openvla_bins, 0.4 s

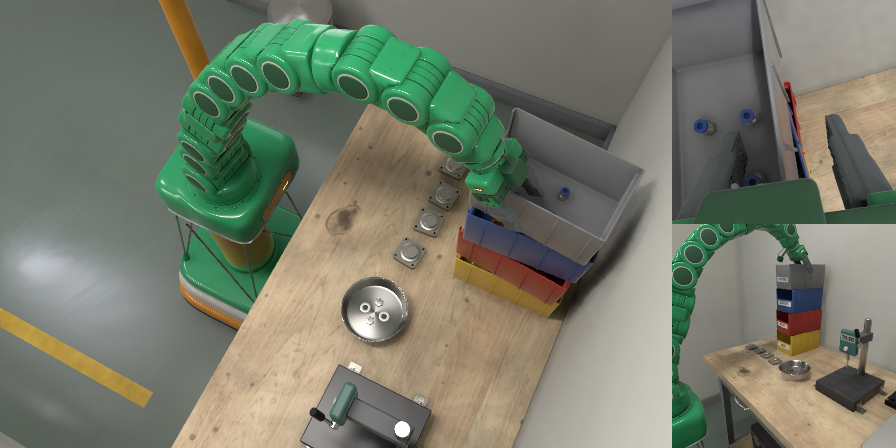R 310 -28 1130, 59 59 55, -55 79 -27, 63. Camera 2417, -8 -40 -91

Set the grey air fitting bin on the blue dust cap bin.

94 96 104 128 129 128 255
